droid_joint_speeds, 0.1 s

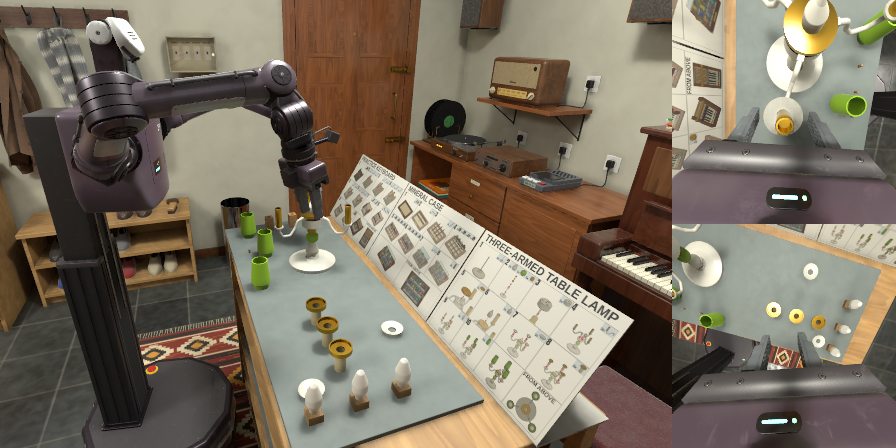R joints 145 53 -136 89 -79 30 88, 534 -360 366, 18 11 -98, 53 -85 0, 39. L joints 109 37 -117 85 -59 25 62, 576 154 204, 6 -31 -95, -98 -18 0, 70. Torso joints 757. Base. Camera 450 -1202 714, 15 90 -41, 99 -16 1

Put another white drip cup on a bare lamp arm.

[-0.48, 0.11, 0.15, 0.02, 0.54, -0.42, 0.68, 0.29, 0.27, 0.20, 0.07, 0.11, -0.29, 0.10, 0.05, 0.37, 0.000, 0.000, 0.000, 0.00]
